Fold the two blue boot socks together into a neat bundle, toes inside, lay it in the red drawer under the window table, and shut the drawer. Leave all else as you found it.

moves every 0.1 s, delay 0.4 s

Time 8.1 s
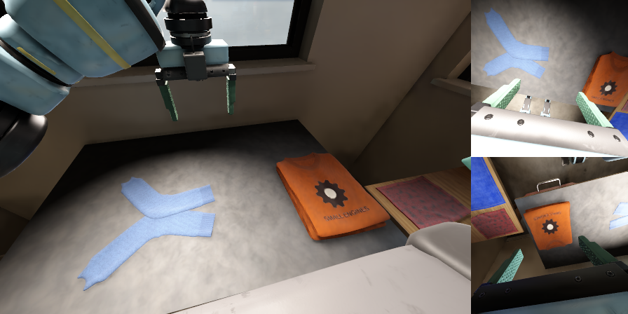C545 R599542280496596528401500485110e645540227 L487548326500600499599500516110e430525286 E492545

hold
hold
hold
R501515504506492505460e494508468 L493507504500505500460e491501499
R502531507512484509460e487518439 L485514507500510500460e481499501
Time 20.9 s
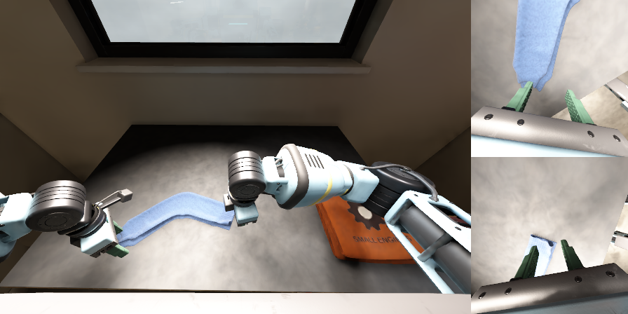C545 R504616301492599513528514405044e589572291 L415626281503600498574496433065e355553235 E500546

R544493520517490510500 L497499507500462498500
R544493520518489510500 L497499508500461497500
R544493520518489509500 L497499508500461497500
R543492520518489509500 L497499508501461498500e499495498
R541492518517489509500 L497500507501466498500
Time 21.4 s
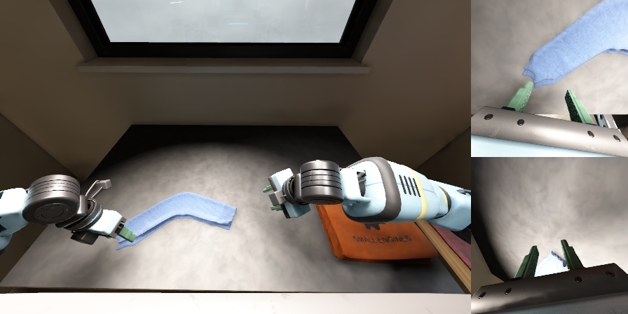C545 R528613313470587539540549422044e622570269 L414626284508600500600492500065e354553233 E500546

R534493515514491508500 L499500504501481498500
R528494512512493507500 L499500501500494499500
R525495511511494506500
R517496508507496504500 L500500500
R507497504503499501500
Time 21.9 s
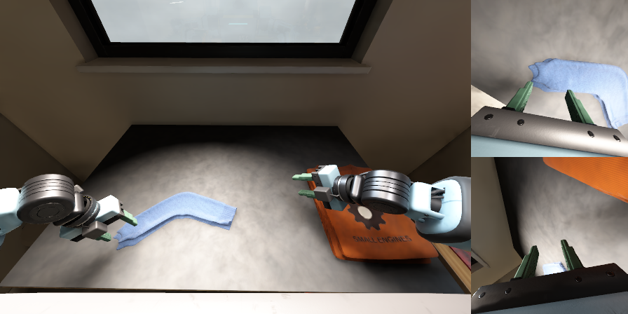C545 R549609322449566554542575448044e638562246 L412625288509599507580488559065e354552232 E500546

R500499501501500500500
hold
L500501500
L499509499
L498520498
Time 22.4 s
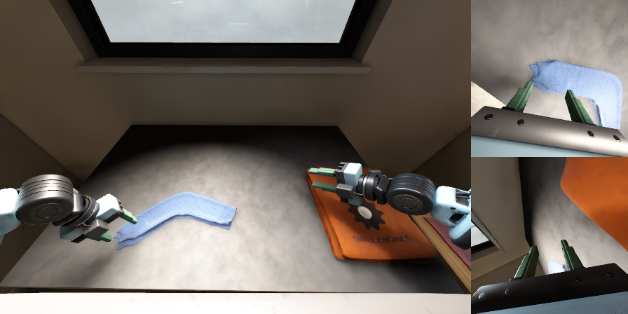C545 R559607328438553559538585464044e641557238 L412625288510599508577487563065e354552231 E500546

L498524499500500501500
L498522500
L499518500
L500514500500500500460
L502508501500500500460
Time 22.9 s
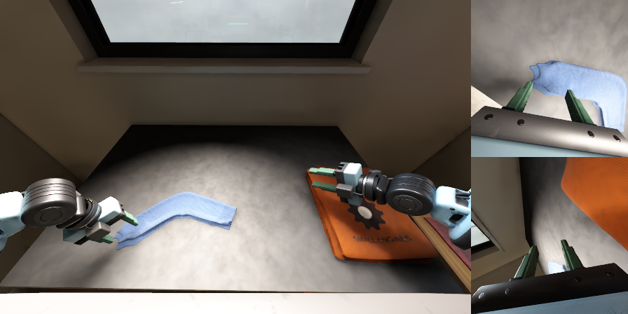C545 R559607327438553559538585464044e641557238 L411631288510599508577488563065e354554232 E500546

L505506503500500500490
L508504506500500499490
L509504507500500499490
L508504507500500499490
L507503506500500500490
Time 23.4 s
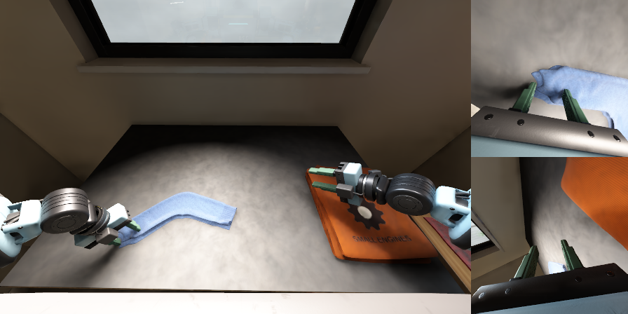C545 R559607328438552559538585464044e641557238 L411638288508599507577489563038e355556235 E500546

L504503504501500500490
L502503502501500500490
L501502500500500500492
R500500500 L501502500500500499492
L500499500
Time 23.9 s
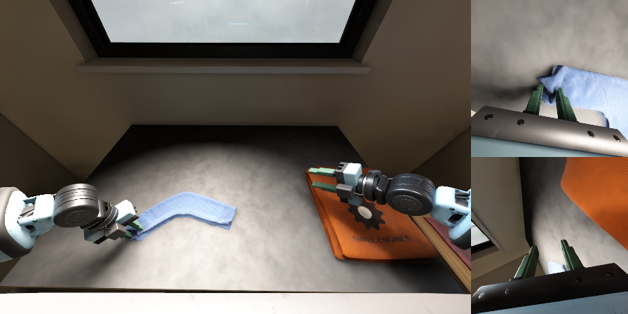C545 R559607328438553559538585464044e641557238 L415638291508599507577489563019e356557240 E500546

L501493500
L503487502500500501495
L504482504
L507479506
L509476507
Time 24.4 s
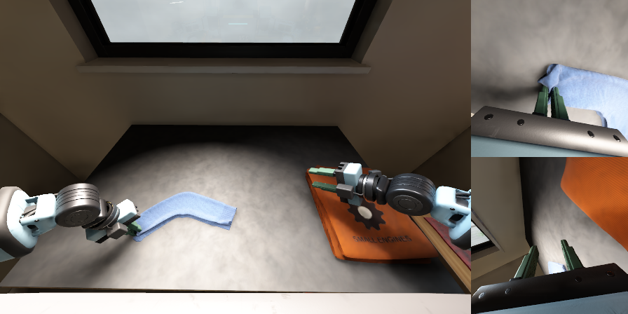C545 R559607327438553559538585464044e641557238 L416637291509599508577488563008e356557239 E500546

L507483505
L503493502
hold
hold
L514491504500507500500
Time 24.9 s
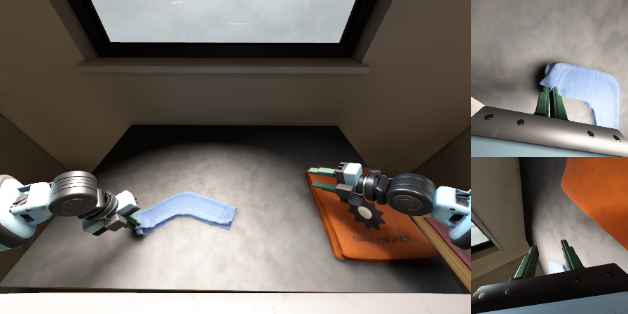C545 R559607327438552559538585464044e641557238 L419627294508599508577488563005e357555242 E500546

L529481508500513500500
L536477511500516500500e516497535
L537479511499516500500
L537485511500516500500
L539493512500516500500
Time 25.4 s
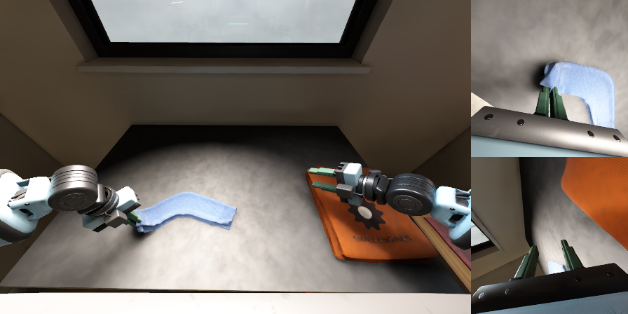C545 R559607327438553559538585464044e642557238 L424623296509599507581488557005e359556248 E500546

L539504513500516500500
L538512513500516500500
L535519512500516500500e529510528
L532523512501515500500e528510524
L528526511501515500500
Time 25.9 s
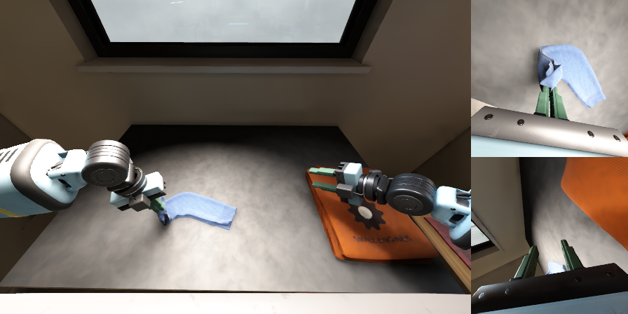C545 R559607327438553559538585464044e641557238 L442615302511599504593489534005e368555263 E500546

L525528508500516500500
L519524506500516500500
L513519504500515499517
L507510502501509499500
L503503500501503500500
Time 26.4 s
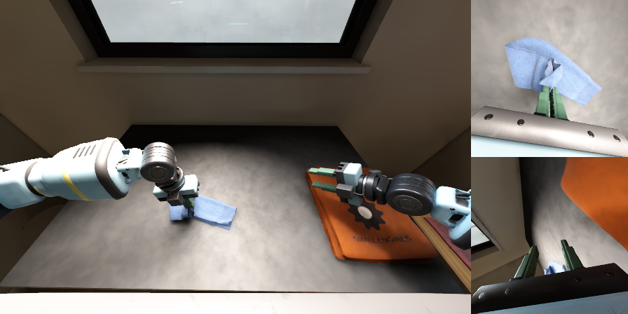C545 R559607327438553559538585464044e641557238 L460626309511599501599489505005e383562279 E500546

L501500500
L502500500
L510499499
L517496497
L516488497
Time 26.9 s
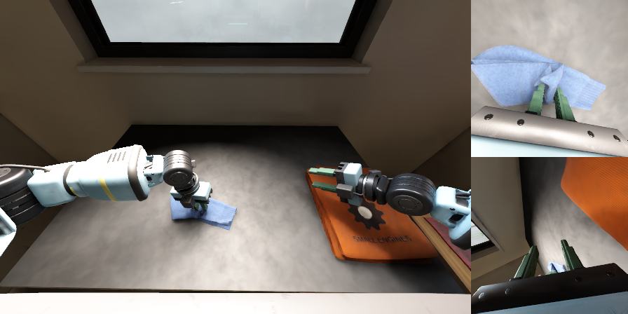C545 R559607327438553559538585464044e641557238 L467634310511599499598488485022e390566282 E500546

L510480498e506489506
L507476498e503486505
L501477499500500500538
L484486502499501499500
L467495505
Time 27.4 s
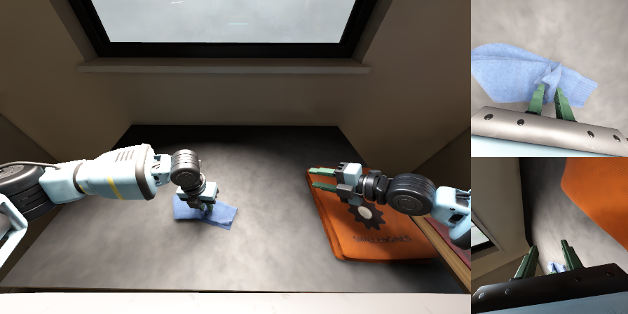C545 R559607327438553559538585464044e641557238 L472631310511599499598489485022e394564285 E500546

L459500506499501499500
L458501505499501498500
L458501505e470494477
L460500506500501499500e475493479
L476500504
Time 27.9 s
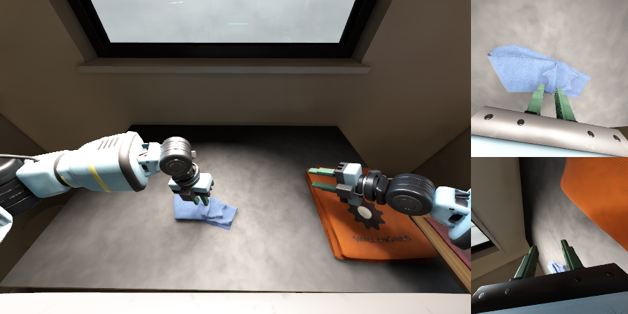C545 R559607327438552559538585464044e641557238 L467623310512599498598488484030e388561283 E500546

L492500501
L500500500
hold
L500502500
L499513498
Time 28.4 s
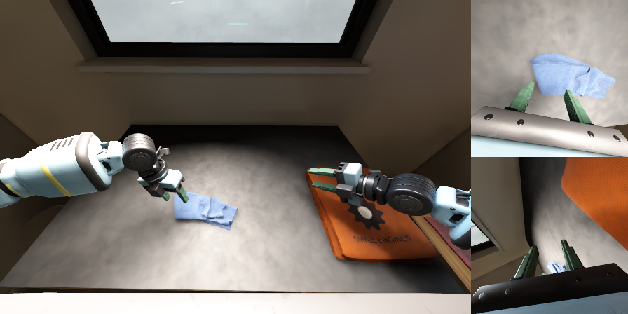C545 R559607327438552559538585464044e642557238 L447623313515599497597485483060e375559272 E500546

L498525497
L498528498
L499524499
L499520500
L500516500500500500460
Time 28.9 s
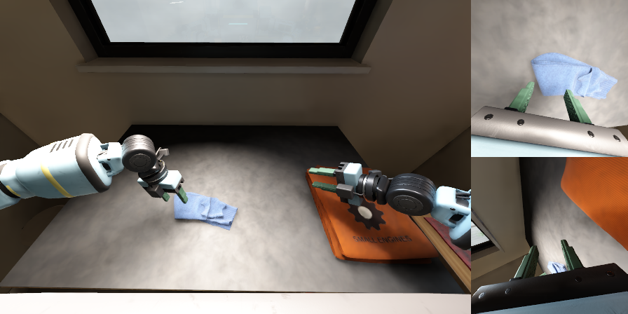C545 R559607327438553559538585464044e641557238 L446627312515599497597485483060e375561271 E500546

L503508499500500500460
L506503499500500500490
L509503498500500500490
L511502498500500500490
L510502498500500500490
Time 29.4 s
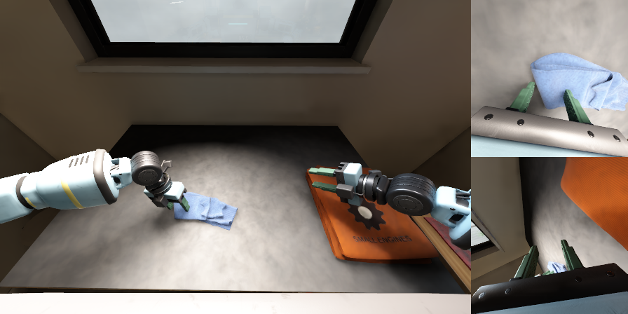C545 R559607327438553559538585464044e641557238 L446637312514599497597485483043e376565271 E500546

L506502498500500500490
L504502499500500500490
L500503499500500500490e502498502
L500503499500500500490
L499503499499500501493
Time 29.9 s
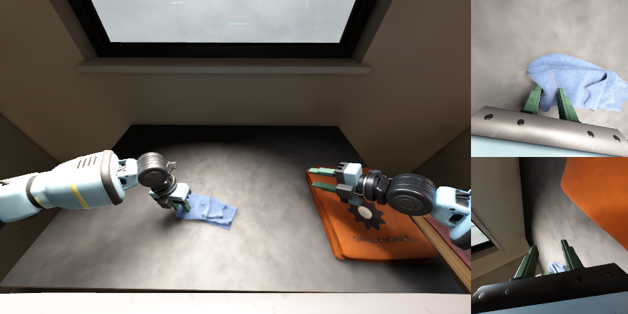C545 R559607327438553559538585464044e641557238 L450637311515599497597485483024e378566273 E500546

L500498499499500501493
L501493498499500500495
L504487498500500500495
L506482499
L510478498
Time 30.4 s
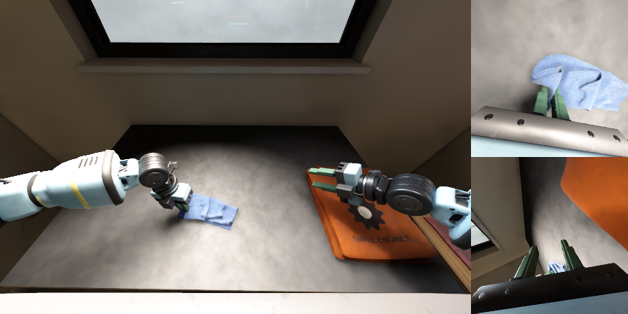C545 R559607327438553559538585464044e641557238 L451637311515599498597485483009e379565273 E500546

L512477497
L508484499
hold
hold
hold
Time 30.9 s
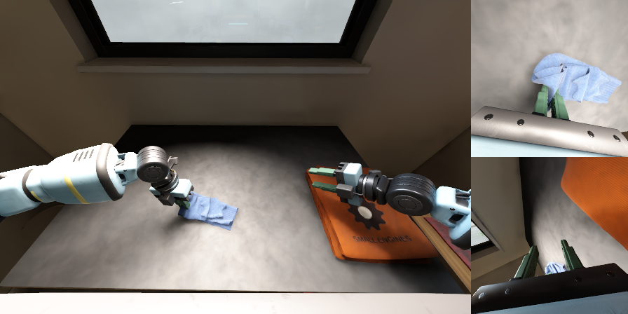C545 R559607327438552559538585464044e641557238 L454628310515599497597485482008e380562275 E500546

hold
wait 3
L516490496
L532482493e520493518
L540488492
L541502492
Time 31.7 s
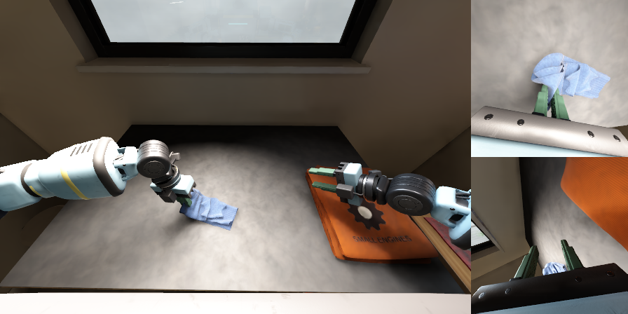C545 R559607327438553559538585464044e641557238 L456626310515599497597485483008e380562276 E500546

L537514493500499500500
L532521494
L524523495
L516520497500500500522
L508512498
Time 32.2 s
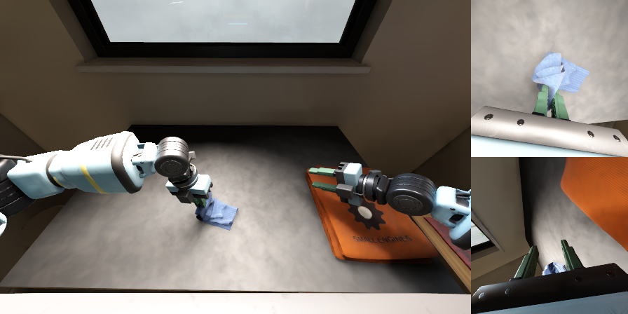C545 R559607327438553559538585464044e641557238 L474622307514599497597485483008e394562286 E500546

L504504499
hold
L502499500
L513496498e510496505
L523490496
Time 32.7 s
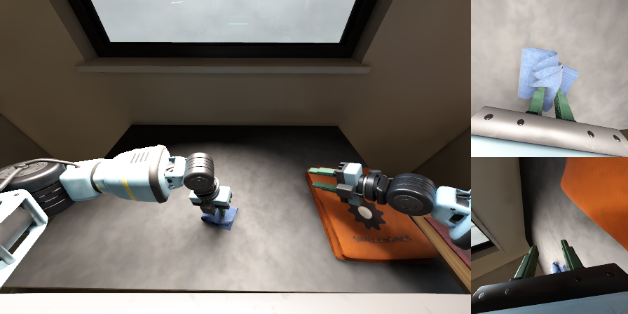C545 R559607327438553559538585464044e641557238 L483632305514599497598486483030e401568288 E500546

L521479496
L511472498500499501540
L498479500502500509540
L489491502504500518538
L485497503504500522500
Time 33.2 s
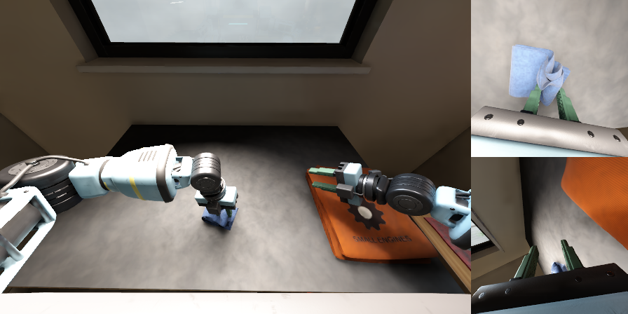C545 R559607327438553559538585464044e641557238 L490629304514599497598486483030e407566291 E500546

L486497503504500522500
L491498502503500514500e517489505
Le507493502
hold
hold
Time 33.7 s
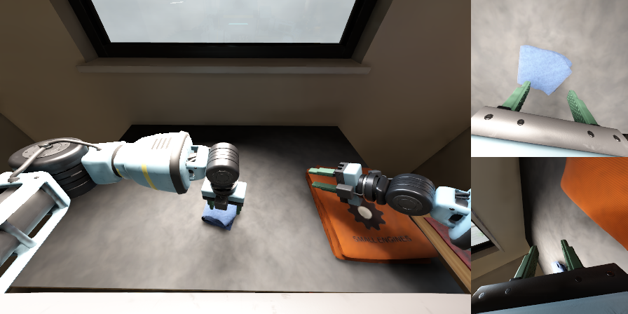C545 R559607327438553559538585464044e641557238 L487621304488599502598512483075e418558296 E500546

hold
hold
hold
hold
hold
hold
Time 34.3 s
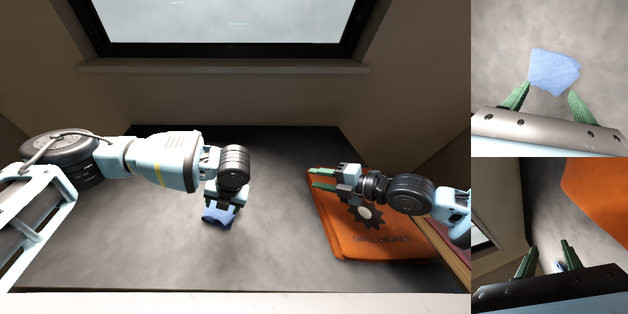C545 R559607328438553559538585464044e641557238 L485621305480598504597520484075e420556296 E500546

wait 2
L504514500
L507528500499500500500
L507532500
L505527501500501500500
L502522500
L501517500500501500490
L497510501500500500490
L494505501500500499460
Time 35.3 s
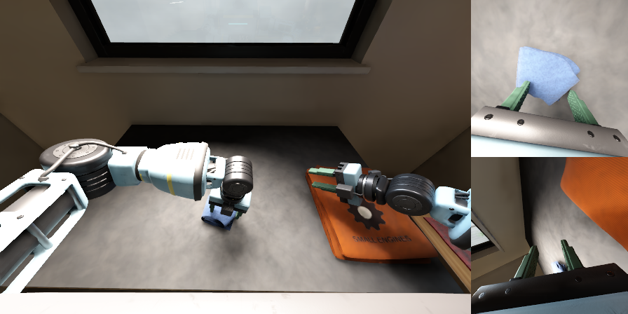C545 R559607328438553559538585464044e641557238 L488631305480598503597520483075e423562296 E500546

L490504502500500500490
L488504502500500500490
L488505502500500499490
L487505502499500499490e488498499
L492506501499500499490
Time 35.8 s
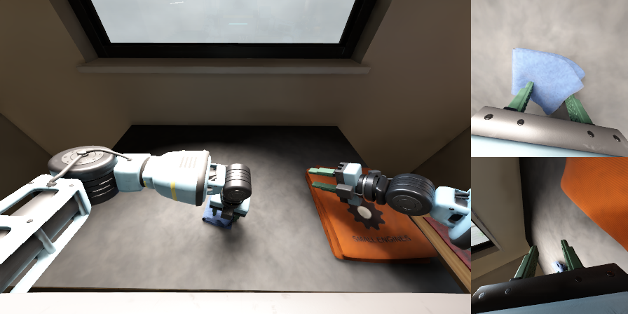C545 R559607328438552559538585464044e641557238 L486637306480598503596520482050e422566295 E500546

L495506500500500500490
L496506500500500500490
L498505500499500499490
L497497500499500499490
L496487500499500499490
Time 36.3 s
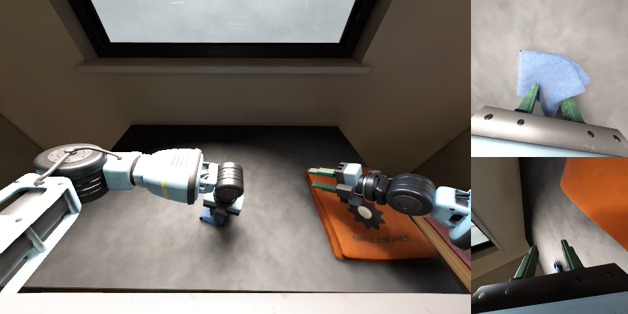C545 R559607327438552559538585464044e641557238 L482636306480598504596521482032e419564295 E500546

L491472501499500499490
L486458502500500499490
L482451503500500499492
L480450502500500500493e478470496
L474453500500500501494e474470493
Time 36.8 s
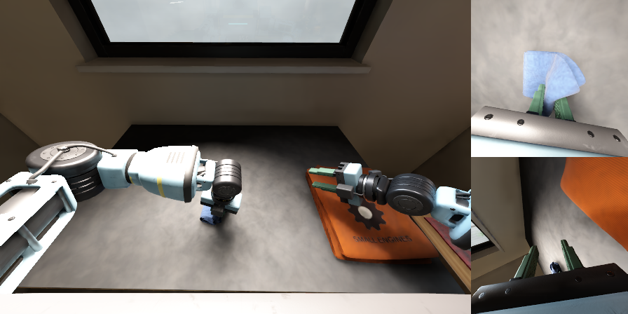C545 R559607327438553559538585464044e641557238 L479630306480598503596520482015e415560295 E500546

L471460498500500501494e472476490
L480477498e481487493
L493492499
hold
hold
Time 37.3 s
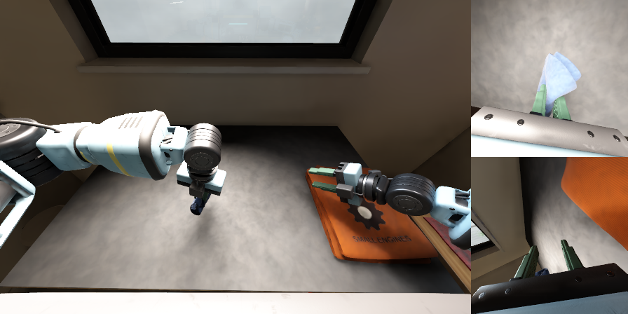C545 R559607328438553559538585464044e641557238 L467605307481598504596520482013e402546291 E500546

hold
hold
hold
hold
hold
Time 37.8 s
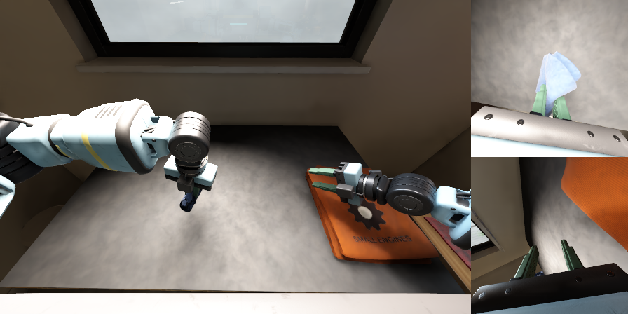C545 R559607327438552559538585464044e641557238 L465603306480598503596520482013e400545291 E500546

hold
hold
hold
hold
hold
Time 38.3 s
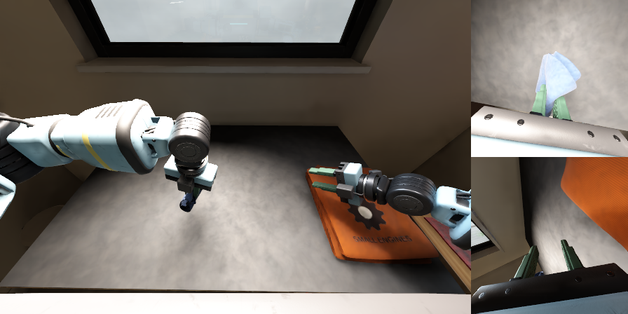C545 R559607327438553559538585464044e641557238 L465603306480598503596520482013e400545291 E500546

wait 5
B500500499
B498498494
B495495485
B492492474
B489490464
